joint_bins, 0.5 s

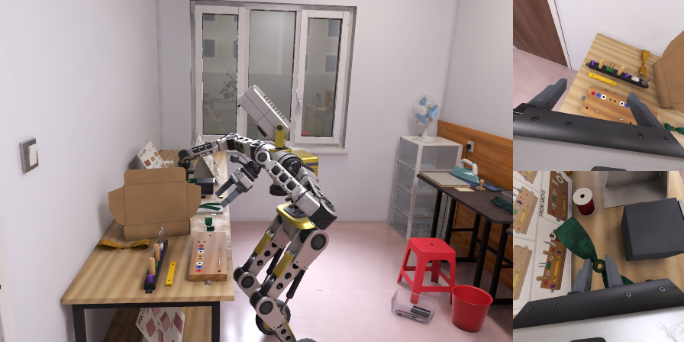R joints 86 86 -101 86 -127 84 107, 343 -668 109, -11 -61 -78, -98 18 0, 24. L joints 29 72 5 133 -107 88 34, 420 317 315, 73 -10 -68, -14 -99 -1, 110. Torso joints 319. Base. Camera 845 1661 800, -37 -89 -26, -93 38 3

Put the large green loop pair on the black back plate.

132 168 141 182 120 106 71 0 128 128 128 128 128 128 128 255 128 128 128 128
